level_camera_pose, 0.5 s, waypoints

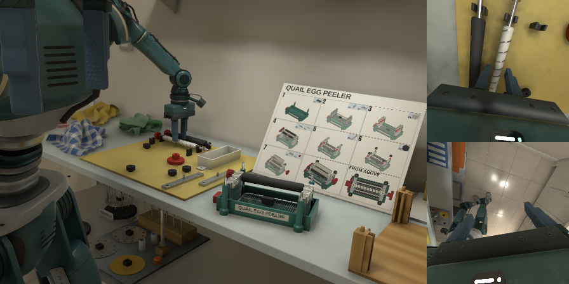R -123 61 358, 0 100 0, -16 0 -99, 110. L -104 409 1426, 0 100 0, -63 0 -78, 31. Base. Camera 1304, 1 28 96, 100 -4 0
R469515340500600500484500401110 L474602607500600500437500422031 B500500500

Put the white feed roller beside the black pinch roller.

L474604607500600501437500422000
